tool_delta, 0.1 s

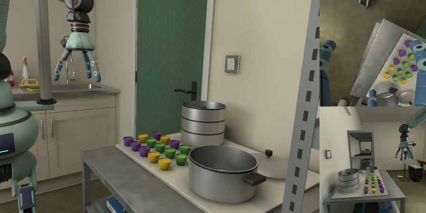R -273 74 871, 0 100 0, 89 0 46, 142, tips 0 -82 147, 71 41 147, -71 41 147. Base. Camera 394, 1 19 98, 100 -3 0

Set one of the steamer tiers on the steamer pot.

R499500500500500500500 B531487550
